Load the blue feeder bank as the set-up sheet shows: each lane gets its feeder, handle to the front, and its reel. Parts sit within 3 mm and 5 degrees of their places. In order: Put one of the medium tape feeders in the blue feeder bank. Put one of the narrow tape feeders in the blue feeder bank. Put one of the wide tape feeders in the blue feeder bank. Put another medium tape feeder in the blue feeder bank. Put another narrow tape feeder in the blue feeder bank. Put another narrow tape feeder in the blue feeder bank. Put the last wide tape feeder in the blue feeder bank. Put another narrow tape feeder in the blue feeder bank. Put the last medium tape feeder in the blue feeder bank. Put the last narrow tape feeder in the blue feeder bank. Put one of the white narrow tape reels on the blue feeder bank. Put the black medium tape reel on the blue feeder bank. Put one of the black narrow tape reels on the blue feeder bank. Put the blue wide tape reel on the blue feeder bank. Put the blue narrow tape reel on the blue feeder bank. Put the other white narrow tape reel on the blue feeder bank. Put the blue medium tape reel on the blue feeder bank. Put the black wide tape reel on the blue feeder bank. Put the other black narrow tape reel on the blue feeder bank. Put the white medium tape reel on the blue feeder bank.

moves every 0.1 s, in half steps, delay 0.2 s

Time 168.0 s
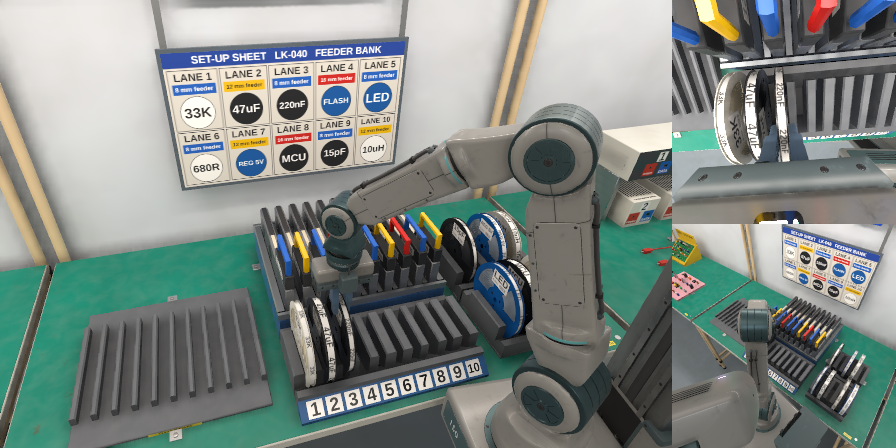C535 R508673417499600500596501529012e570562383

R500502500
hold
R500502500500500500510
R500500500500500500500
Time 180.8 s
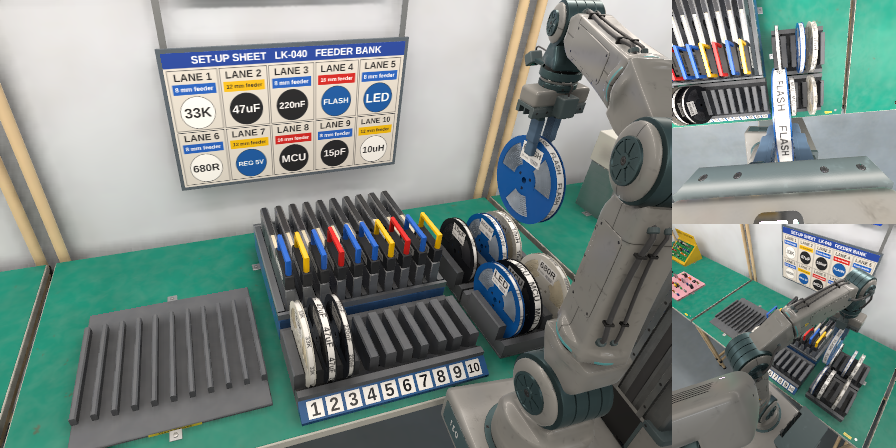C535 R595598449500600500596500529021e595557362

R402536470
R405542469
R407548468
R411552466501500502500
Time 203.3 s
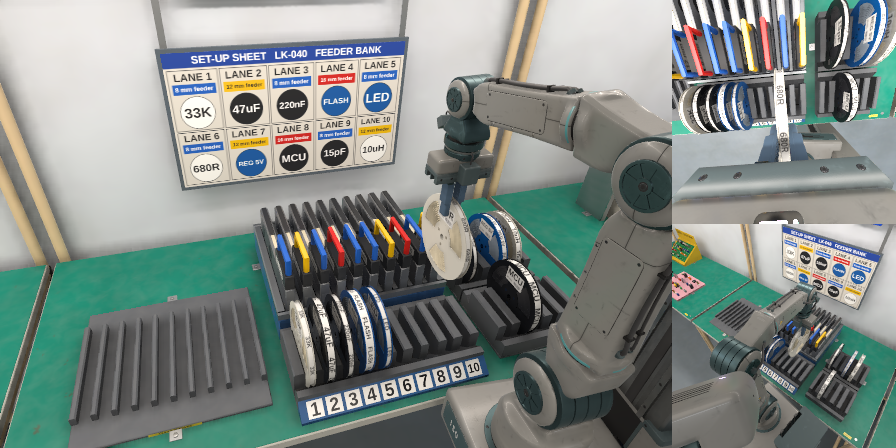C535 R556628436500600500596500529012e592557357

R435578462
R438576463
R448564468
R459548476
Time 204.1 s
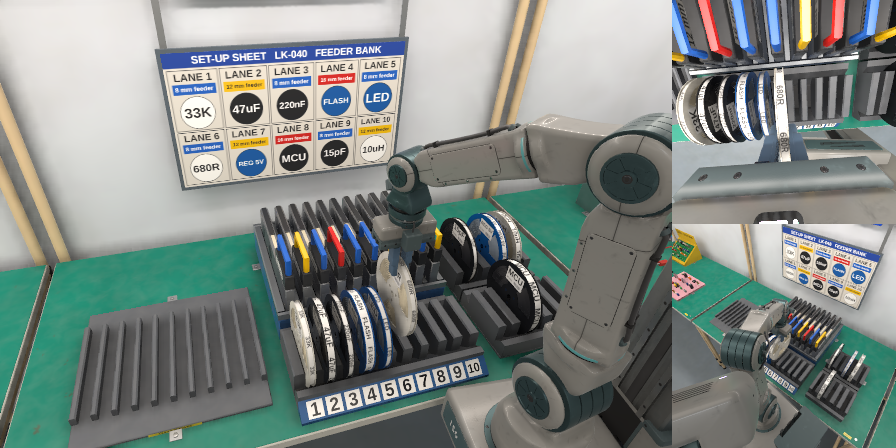C535 R537652425500600500596500529012e588557364

R500500500
hold
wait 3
R500518500
R498536501
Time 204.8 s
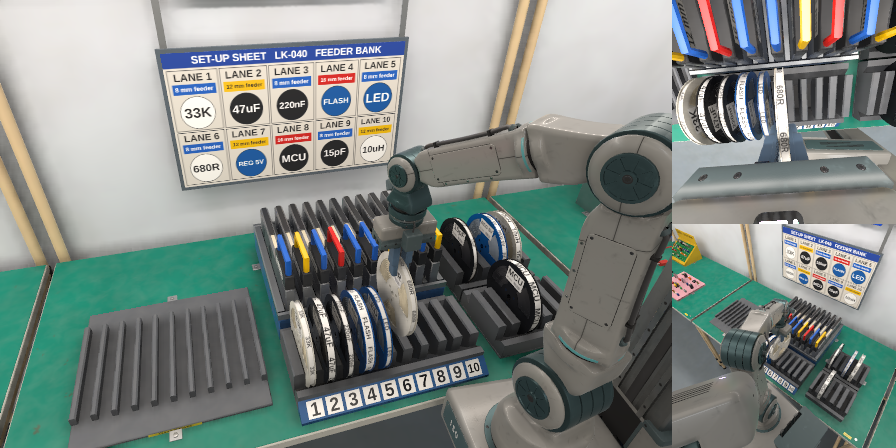C535 R537652425500600500596500529012e588557364

R498548501
R500554500
R502564499
R500570500
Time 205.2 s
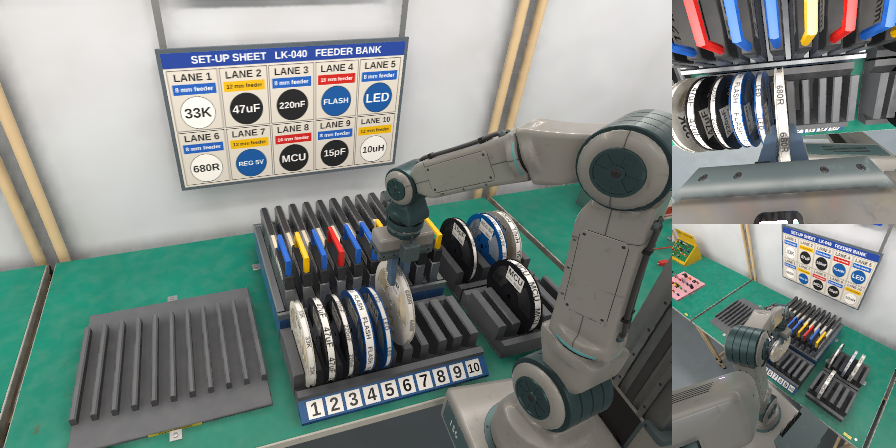C535 R536660425500600500596500529012e587557367

R499562498
R499544498
R502522499
hold
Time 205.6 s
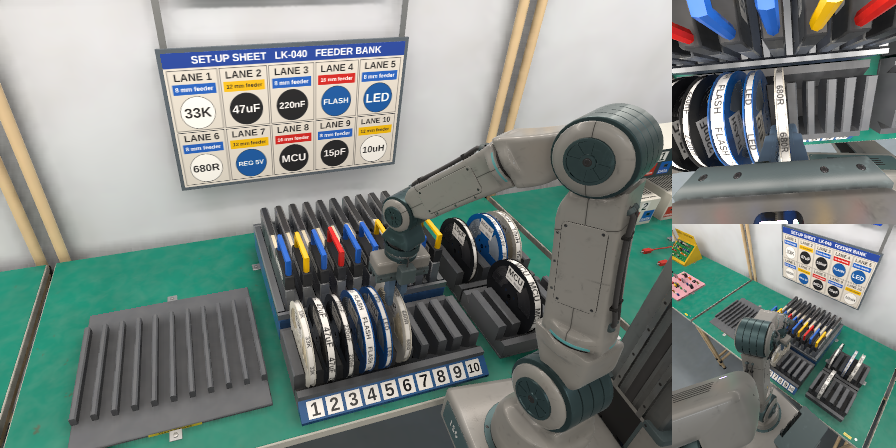C535 R536674425500600500596500529013e582559377

hold
R500506500
R500506500500500500510
R500504500
R501498502
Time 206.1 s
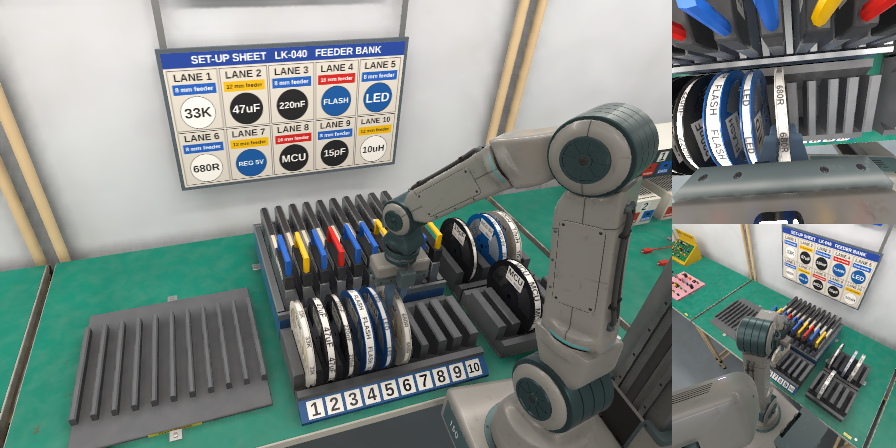C535 R536674425500600500596500529015e582559377

hold
R500496500
hold
hold
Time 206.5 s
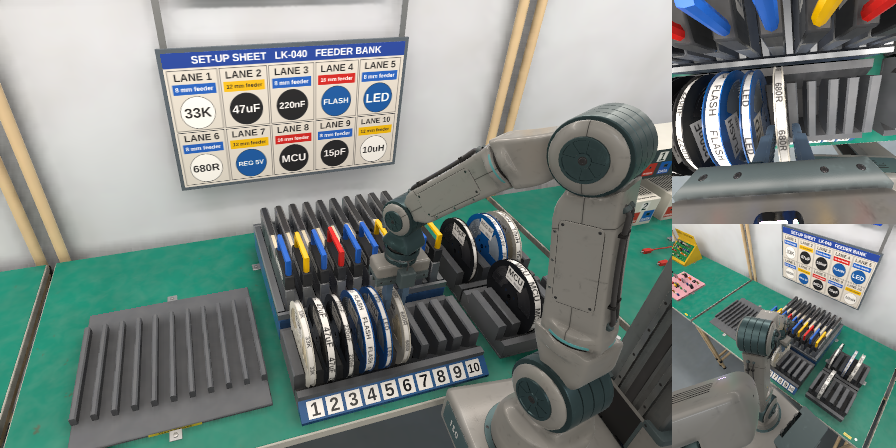C535 R537674425500600500596500529022e582559377

hold
R500462500
R501424502
R506402504
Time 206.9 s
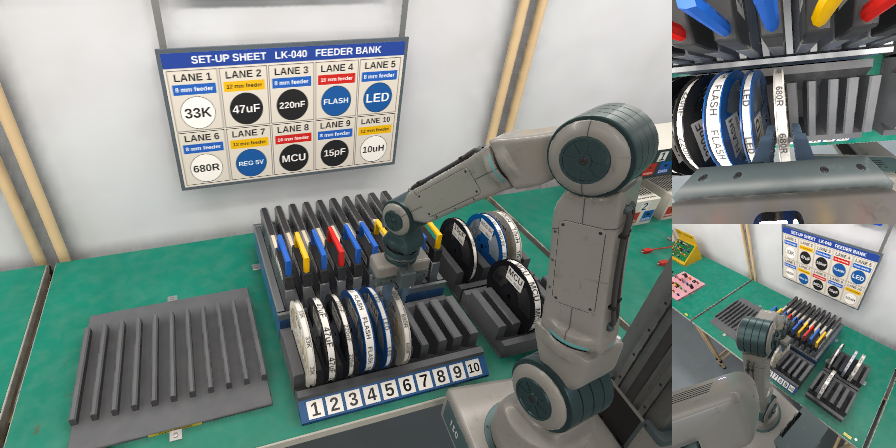C535 R536674425500600499596500529022e583558375

R513402512500500500505
R535420536
R558444560
R572472574
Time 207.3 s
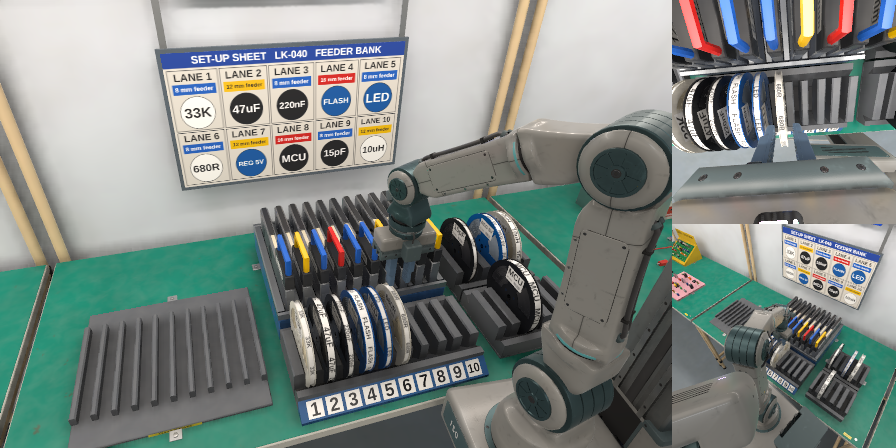C535 R538653427499600500596501529027e589557365

R576492579
R578500580501500497500
R578502580
R578500580
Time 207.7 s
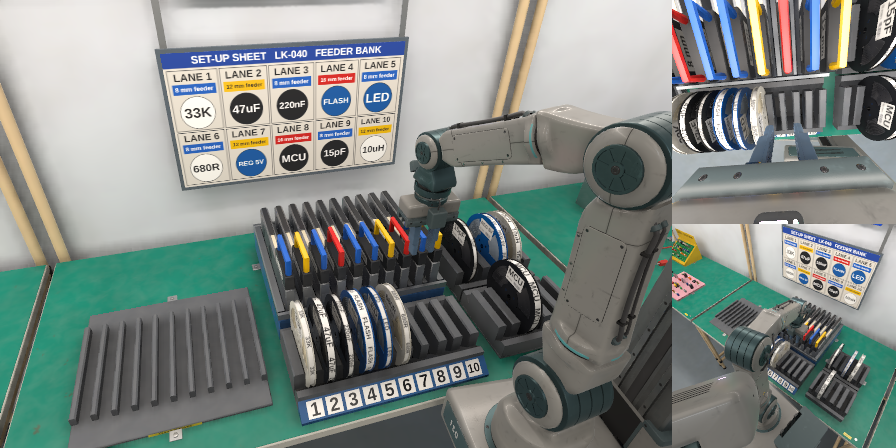C535 R554648443499600499596501529027e589557370

R578500580
R578504580e509510559
R578508578
R578512580
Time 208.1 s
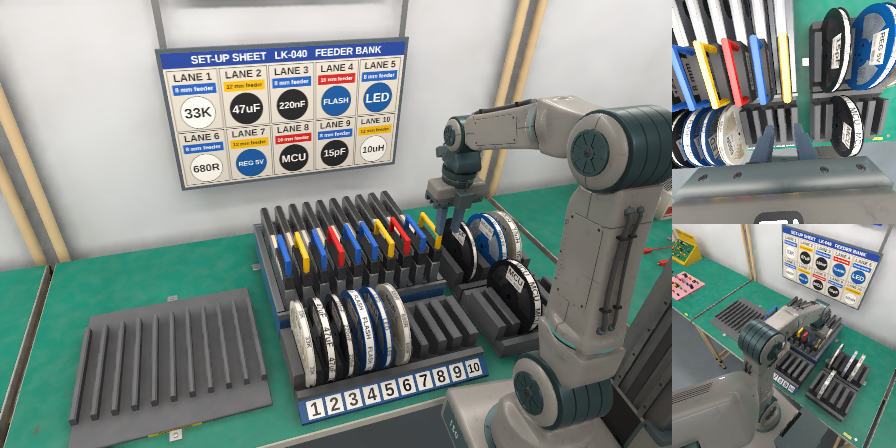C535 R571648460500600500596500529027e589559381

R576516579
R575522577
R575528577
R574532575
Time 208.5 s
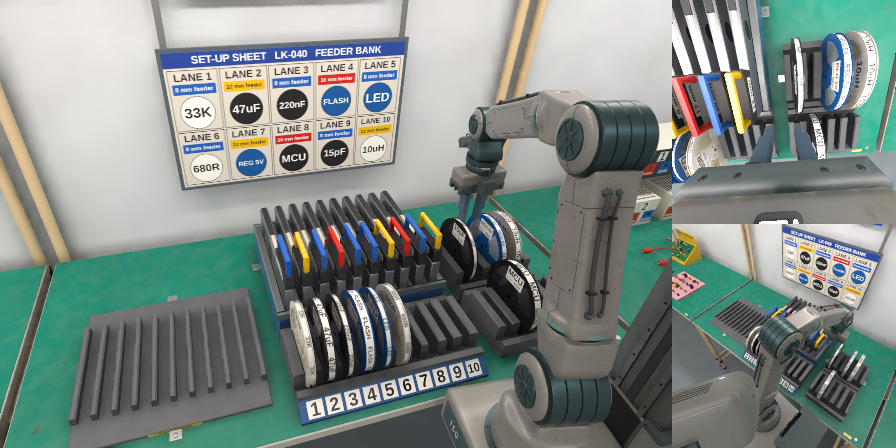C535 R587651476500600500596500529027e592563396

R571534572
R558528560e527534556
R544522544
R525510523
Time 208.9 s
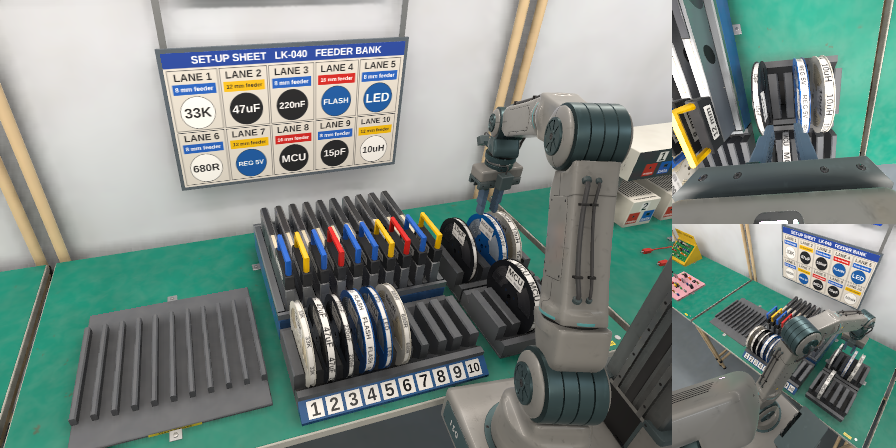C535 R603658492500600499596500529027e596571411

hold
hold
hold
hold
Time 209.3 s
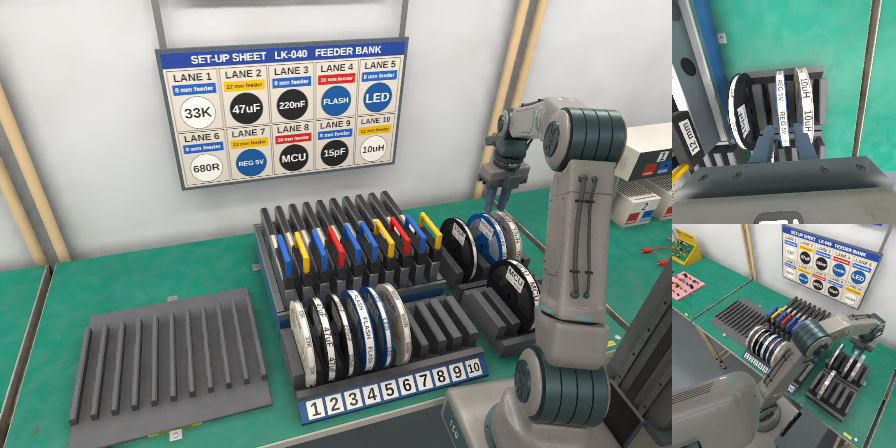C535 R607660496500600500596500529027e598573414

hold
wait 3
R500526500500502500500
R500550500
R500562500
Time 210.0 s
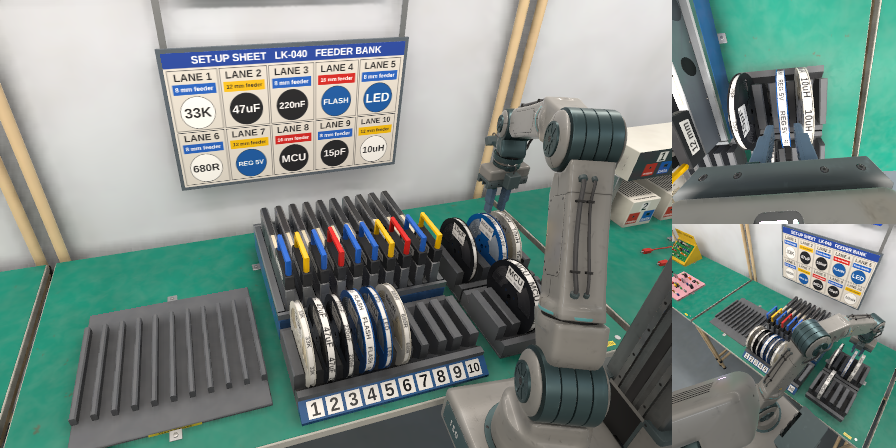C535 R607660496500600500596500529027e598573414

R500556500
R499540498
R500522500
R500508500
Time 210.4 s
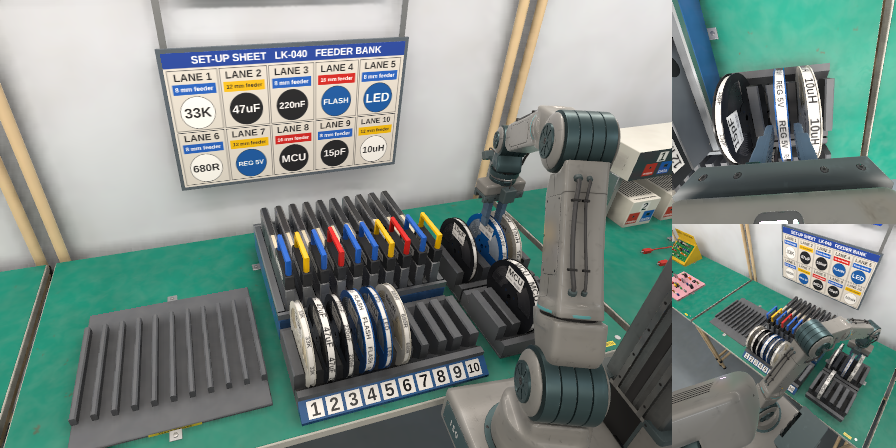C535 R607672496500600500596500528027e598576418

hold
hold
R500500500500500500472
hold
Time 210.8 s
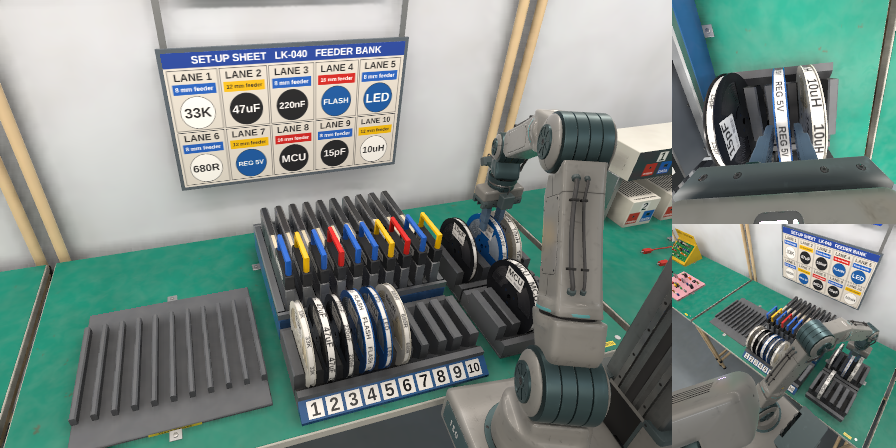C535 R607674496500600500596500528027e598576418

hold
hold
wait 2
R500464500
R500426500
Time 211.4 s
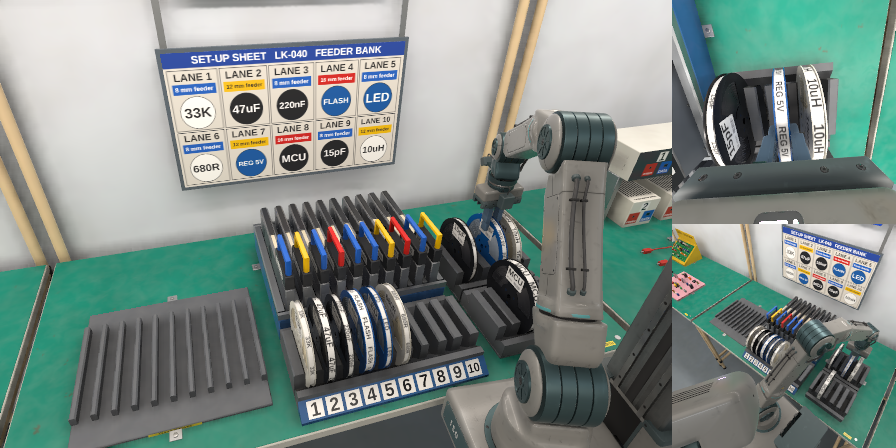C535 R607674496500600500596500528017e598576418

R499398498
R499392498
R499390498
R497392492
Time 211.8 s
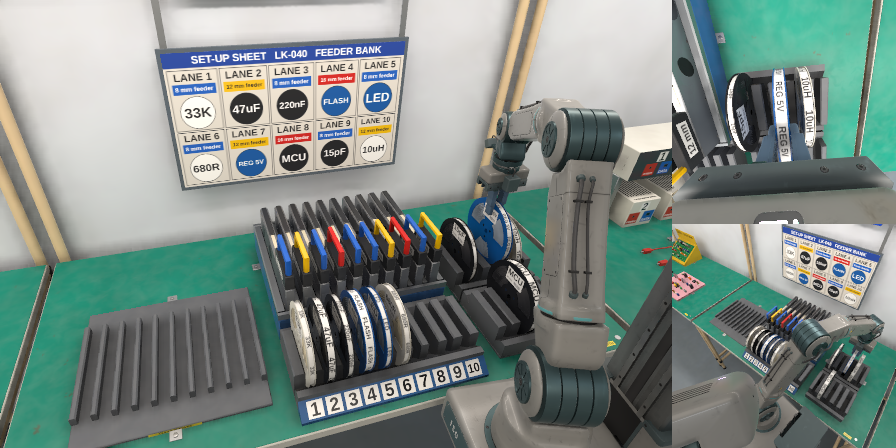C535 R607655496500600500596500528017e597572412

R490398474
R483408453
R474426429
R470446413
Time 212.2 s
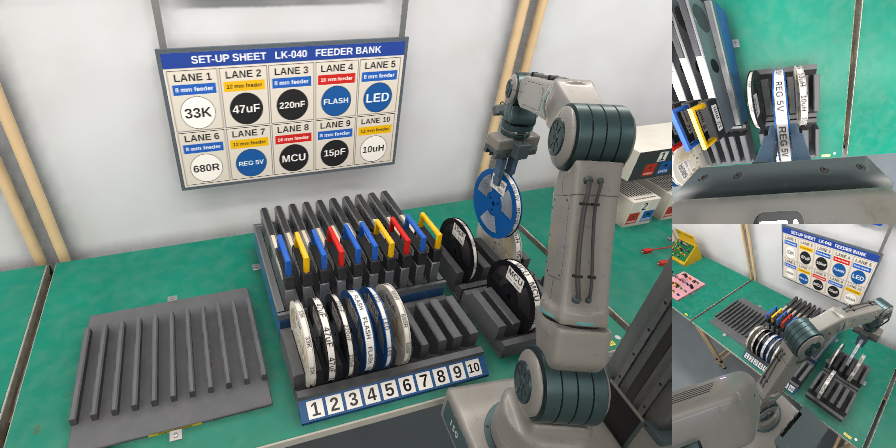C535 R605634491500600500596500528017e596567404

R467468403
R463484399
R462494397
R460498397
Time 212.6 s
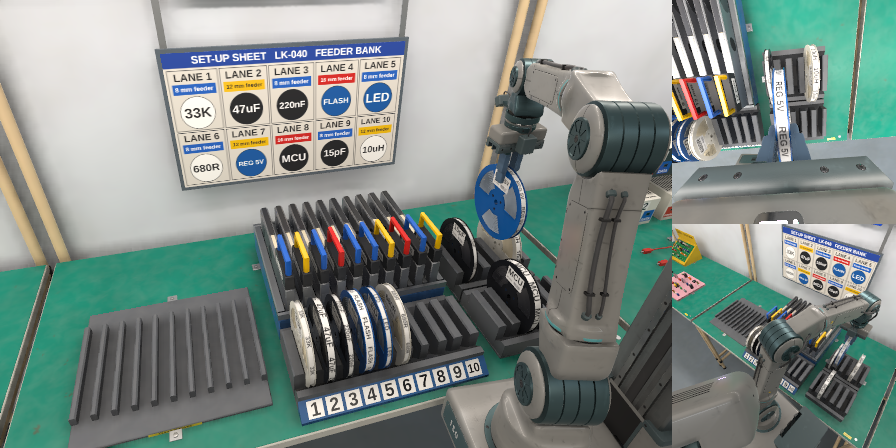C535 R598626471500600500596500528017e593560383

R457504401
R449510406
R439520416e493498424
R428530426
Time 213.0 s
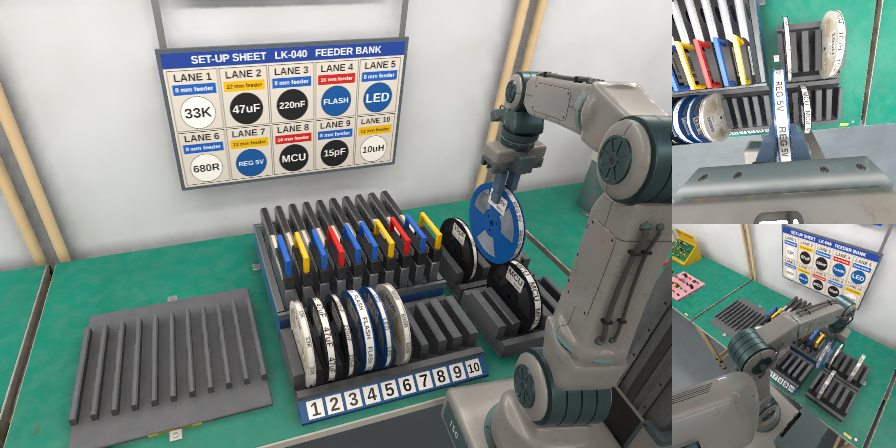C535 R589627450500600500596500528017e593557363

R419540442
R413546455
R412552464
R410554469
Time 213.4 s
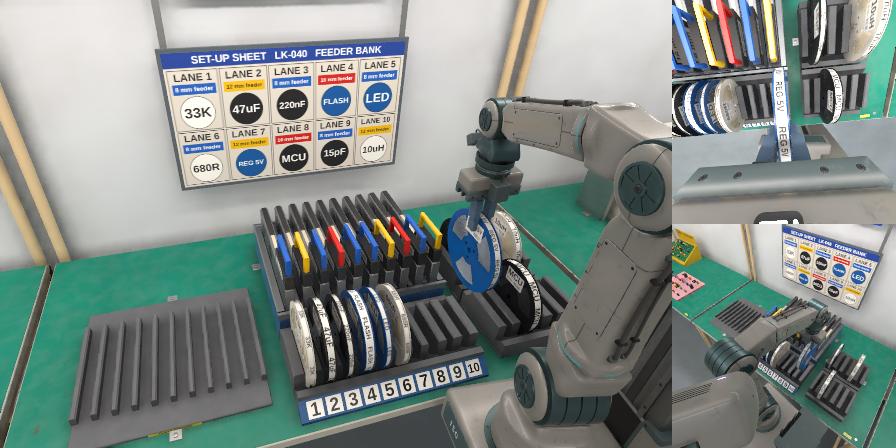C535 R572635437501600500596499528017e592557353

R411554473
R414552474
R428544477
R447532483
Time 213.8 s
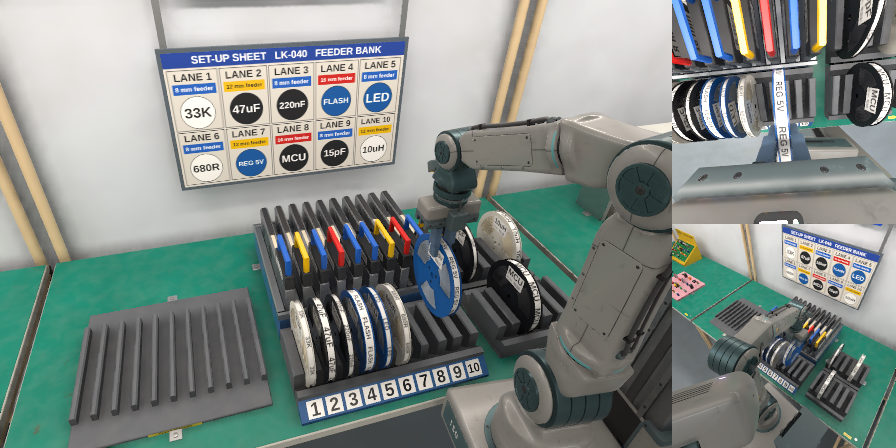C535 R553647431501600500596499528017e590557358

R471516491
hold
R500498500
hold
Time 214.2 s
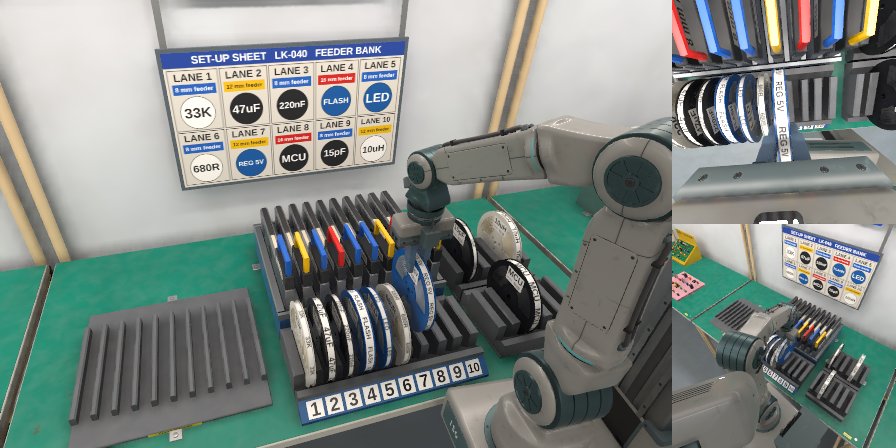C535 R546652428500600500596500528017e589557362

hold
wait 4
R500516500500498500500
R499534498
R500546500
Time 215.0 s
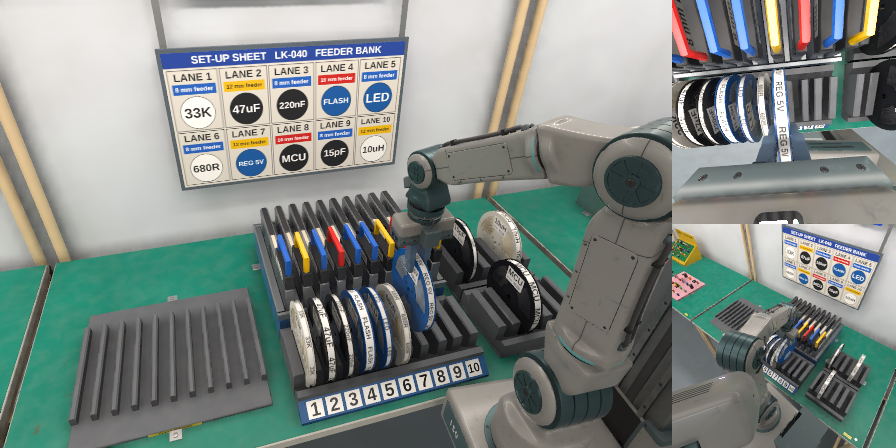C535 R546652429500600500596500528017e589557362

R500552500
R500564500
R499570498
R499560498
